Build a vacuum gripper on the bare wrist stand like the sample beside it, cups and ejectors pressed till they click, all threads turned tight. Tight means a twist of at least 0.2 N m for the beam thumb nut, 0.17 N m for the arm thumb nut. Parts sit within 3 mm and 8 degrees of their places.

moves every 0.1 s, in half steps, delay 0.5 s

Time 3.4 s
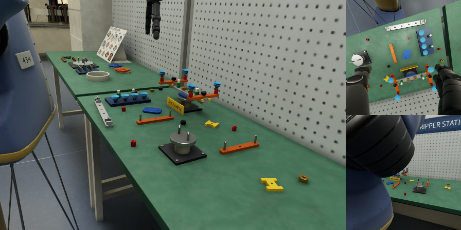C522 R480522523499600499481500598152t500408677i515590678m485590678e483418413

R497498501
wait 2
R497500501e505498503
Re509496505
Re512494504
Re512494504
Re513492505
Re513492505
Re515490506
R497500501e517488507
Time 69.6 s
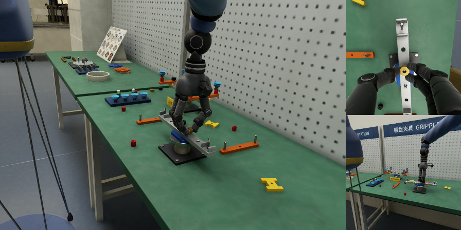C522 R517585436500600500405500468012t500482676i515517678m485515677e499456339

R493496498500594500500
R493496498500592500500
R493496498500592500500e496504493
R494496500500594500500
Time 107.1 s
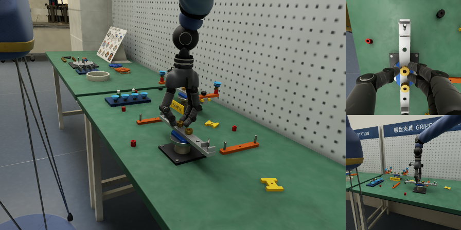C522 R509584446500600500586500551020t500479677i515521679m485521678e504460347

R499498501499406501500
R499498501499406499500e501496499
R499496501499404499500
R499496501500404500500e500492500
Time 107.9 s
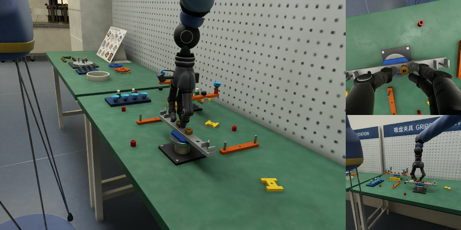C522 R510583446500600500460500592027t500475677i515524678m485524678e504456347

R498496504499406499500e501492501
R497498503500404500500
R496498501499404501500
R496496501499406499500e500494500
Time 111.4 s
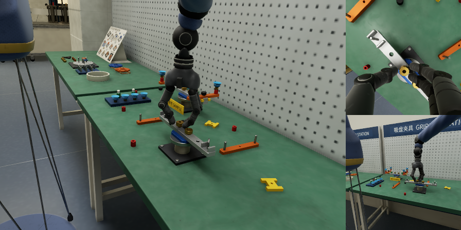C522 R509584447500600500597500476024t500476677i515524678m485523678e507449351

R497498503500518500500t500516494i500490496m500489495
R497496503500538500500t500520491i500486494m500484493e500500500
R499496501500558500500m500485494
R499496501500576500500t500519492m500484494
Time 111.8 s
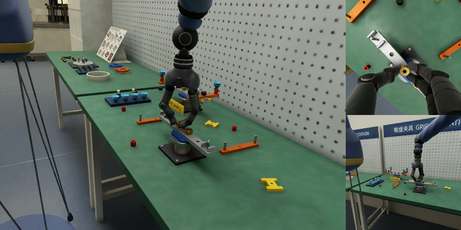C522 R509584447500600500597500475016t500480677i515520678m485518679e507449351

R499496501501588499500i500487495e496506493
R500496503500592497500
R499496501500592500500
R499496501500594500500
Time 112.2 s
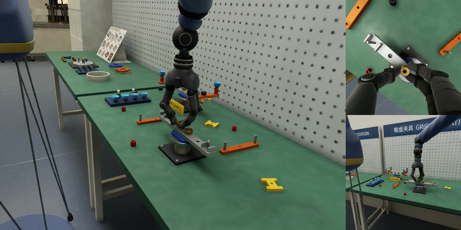C522 R509584447500600500591500460013t500482676i515518678m485517678e507449351

R499496501501594499500e496506493
R499496501501592499500
R497496500500592500500
R499496499500594500500
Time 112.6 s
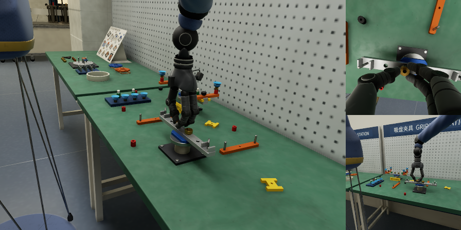C522 R509585447500600500550500413012t500482676i515518677m485517678e507450352

R497496500500594500500e496506496
R497496500500596500500
R497496500500596500500
R496496498501596499500e495506491
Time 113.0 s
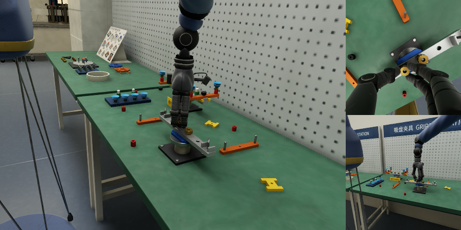C522 R510585448500600500482500402012t500482676i515518677m485517678e507452351

R496496498501594499500
R496496498500594500500
R494496500500594500500
R494496500500594500500e499506496
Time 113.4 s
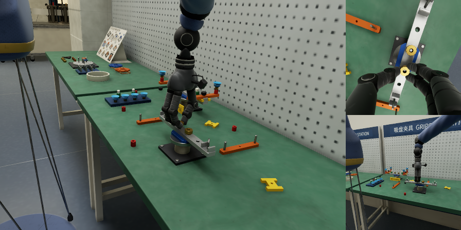C522 R510585448500600500422500438012t500482676i515518677m485516678e506454350

R494496500500594500500
R494496500500592500500e497506494
R494496500501592499500
R493496501501592499500e496504490
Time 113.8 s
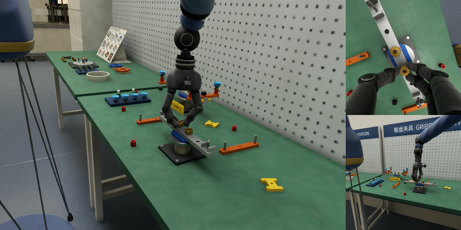C522 R511585447500600500400500505012t500482677i515518677m485516678e505455349

R493496501500594500500
R493496501501594501500
R494496503503592500500
R494496503501592499500e497504497
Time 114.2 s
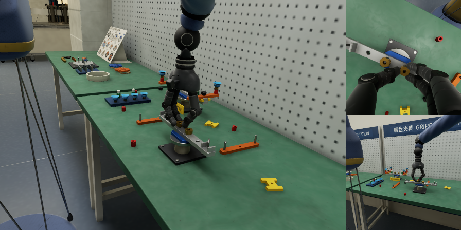C522 R510585446500600499428500569012t500482677i515518677m485516678e505457348

R494496503500594500500
R493496504500594500500
R494496503501594499500e496506496
R496496504501594499500
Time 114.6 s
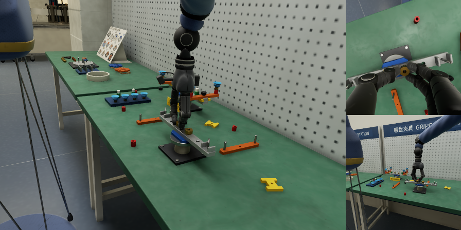C522 R510585446500600500490500599012t500482677i515518677m485516678e504458347

R496496504503590500500
R496496504501576501500e496506493
R497496503500556500500
R497496503500530500500
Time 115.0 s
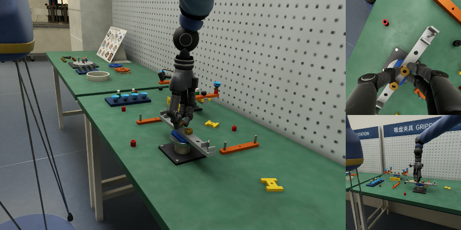C522 R509585446500600499557500582012t500482676i515518677m485516678e504460347

R497496503
hold
hold
R497496503500496497500t500514494i500491497m500490496
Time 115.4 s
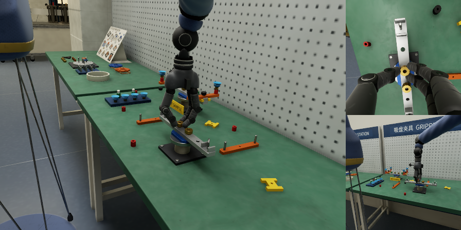C522 R509585446500600500595500530012t500482676i515518677m485517678e504461347

R497496503500492497500t500504498i500497499m500497499
R499494501500478500500t500499500i500501500m500501500
R499492501500460500500t500498500i500502500m500502500e497494497
R499490501500436500500t500497500i500503500m500503500e497492497
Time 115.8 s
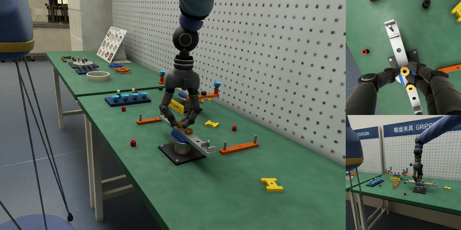C522 R509585446500600500599501517012t500482676i515518677m485517678e504461347

R499488501500414500500t500496500i500504500m500505500e497488497
R499490499499406501500t500495499i500504500m500506499
R499492499497404500500i500502501m500504500
R499494501500404500500t500499500i500501500
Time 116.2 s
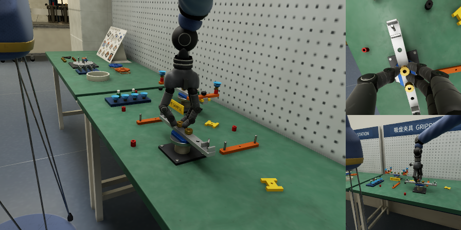C522 R509585446500600500597500525015t500481677i515519678m485518678e504461347

R499496501500404500500e497494494
R500498500499404499500
R500496503499404499500m500499500
R499496501499404501500e501492501
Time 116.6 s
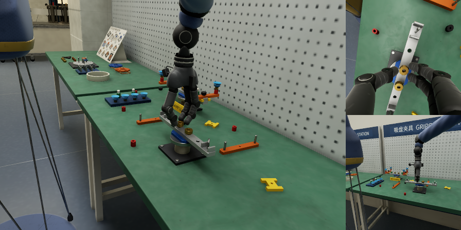C522 R509583447500600500567500575025t500476677i515523678m485523678e504458347

R499496501499404501500
R499496501500406500500
R497498503500404500500e500494500
R496498501499404499500
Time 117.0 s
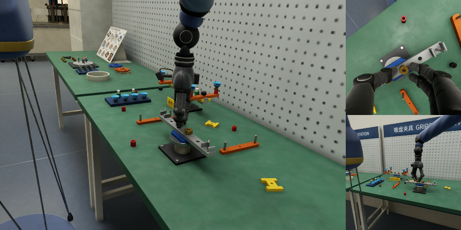C522 R510583446500600500500500600027t500475677i515524678m485525678e504457347

R497496503499404499500
R497496503500404500500
R497498503500404500500e501494504
R497498503499404499500
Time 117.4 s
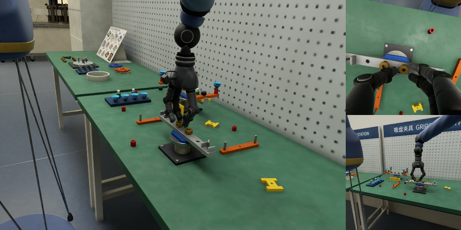C522 R510582447500600500434500575027t500475677i515524678m485524678e505456347

R497496503499406499500
R496496501499406501500e500496500
R496496501499404501500
R496498501500404500500e499496499
